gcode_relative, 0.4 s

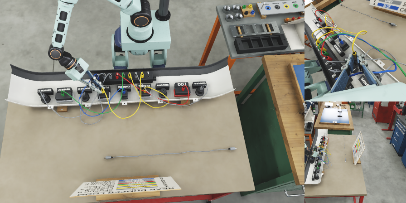R 345 -227 97, 36 61 -71, 86 -51 0, 13. Base. Camera 1014 -67 1397, -41 7 -91, 7 100 5

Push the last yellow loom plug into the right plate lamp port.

G91 G1 X0.2 Y0.3 Z-9.5 A0.0 B0.0 C0.0 S0.0
